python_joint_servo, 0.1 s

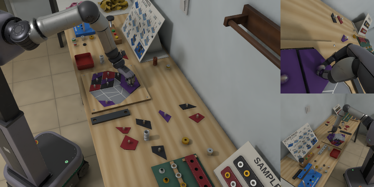R joints 121 44 -6 99 72 48 -27, 378 -469 26, 0 -4 -100, -12 -99 4, 2, tips 13 29 105, 13 50 106, 6 37 58, -8 35 51. Torso joints 824. Base. Camera -548 -1106 1002, 62 39 -68, 52 -85 -1
arm.servo_j([2.111, 0.774, -0.097, 1.734, 1.261, 0.833, -0.467])
arm.gripper.move(0.002)
arm.move_thumb(0.013, 0.029, 0.105)
arm.move_index(0.013, 0.050, 0.106)
arm.move_middle(0.006, 0.037, 0.058)
arm.move_ring(-0.008, 0.035, 0.051)
torso.move(0.824)
base.move(0.000, 0.000, 0.000)

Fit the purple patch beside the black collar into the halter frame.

arm.servo_j([2.073, 0.768, -0.076, 1.704, 1.264, 0.829, -0.466])
arm.gripper.move(0.001)
arm.move_thumb(0.013, 0.034, 0.104)
arm.move_index(0.013, 0.046, 0.105)
